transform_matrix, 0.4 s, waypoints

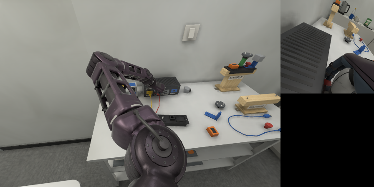R 96 -657 47, 2 -27 -96, -99 -16 2, 9, tips 9 27 103, 20 48 105, 6 50 105, -8 36 47, -18 35 43. Base. Head -75 41. Camera 70 -81 528, 20 -73 -66, -97 -26 0
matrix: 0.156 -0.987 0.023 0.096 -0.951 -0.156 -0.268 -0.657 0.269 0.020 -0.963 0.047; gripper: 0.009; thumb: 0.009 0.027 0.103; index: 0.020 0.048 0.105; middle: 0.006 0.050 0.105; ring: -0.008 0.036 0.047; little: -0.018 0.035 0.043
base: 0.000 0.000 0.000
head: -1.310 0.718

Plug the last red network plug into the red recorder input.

matrix: 0.131 -0.991 0.022 0.102 -0.949 -0.132 -0.286 -0.666 0.287 0.017 -0.958 0.046; gripper: 0.000; thumb: 0.018 0.062 0.083; index: 0.016 0.029 0.095; middle: 0.004 0.031 0.095; ring: -0.008 0.035 0.047
